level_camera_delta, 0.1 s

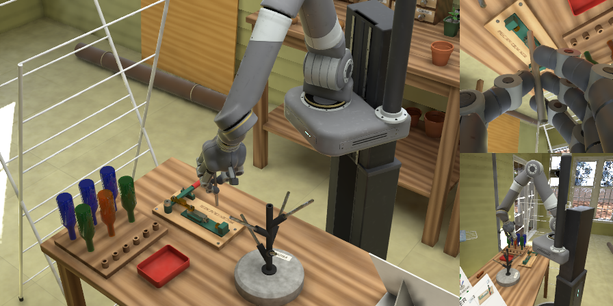R -69 1080 1409, -21 91 35, -96 -13 -25, 4, tips 0 -14 175, 30 5 176, 0 13 178, -30 4 176. Base. Camera 1388, -2 58 82, 100 3 0

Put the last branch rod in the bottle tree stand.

R536472478501487499496t500506497i500500500m500493497r500500500 B500500500
